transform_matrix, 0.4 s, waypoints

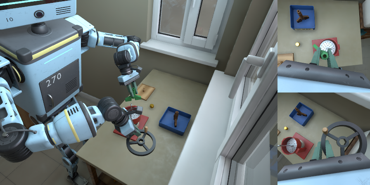R 581 -63 236, 36 38 -85, 73 -69 -1, 13. L 436 167 228, 41 -13 -91, -28 -96 1, 22. Base. Camera 808 -501 877, -35 68 -64, 88 47 2
right matrix: 0.588 0.726 0.356 0.581 0.617 -0.687 0.383 -0.063 0.523 -0.006 -0.853 0.236; gripper: 0.013
left matrix: 0.871 -0.278 0.406 0.436 -0.247 -0.961 -0.127 0.167 0.425 0.010 -0.905 0.228; gripper: 0.022
base: 0.000 0.000 0.000

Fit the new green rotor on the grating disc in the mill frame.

right matrix: 0.587 0.726 0.358 0.581 0.617 -0.687 0.383 -0.063 0.524 -0.004 -0.852 0.237; gripper: 0.000
left matrix: 0.824 -0.392 0.409 0.446 -0.350 -0.920 -0.176 0.125 0.445 0.002 -0.895 0.245; gripper: 0.000
